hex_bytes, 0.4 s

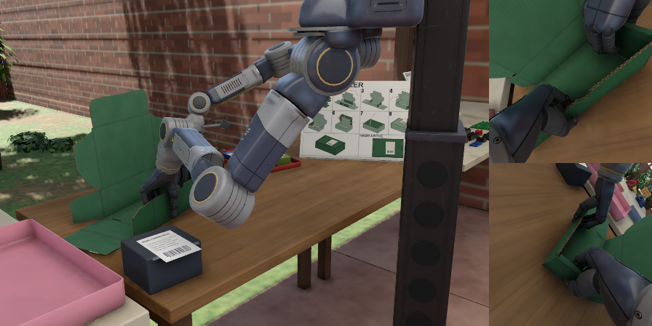R -174 445 1313, 1 99 16, -42 15 -89, 4, tips 15 40 124, 21 59 124, 4 58 122, -12 57 119, -27 63 109. L -205 458 1129, 21 98 -7, 82 -21 -53, 0, tips 18 -39 123, 24 -51 124, 5 -51 123, -12 -50 120, -27 -53 110. Base. Camera 1255, -1 28 96, 100 3 0

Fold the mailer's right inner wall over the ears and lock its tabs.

7FB7FC7E9800800800FFF8008008008008008008008008008008008008008008007F78017D3800800800FFF800800800800800800800800800800800800800800800800800800
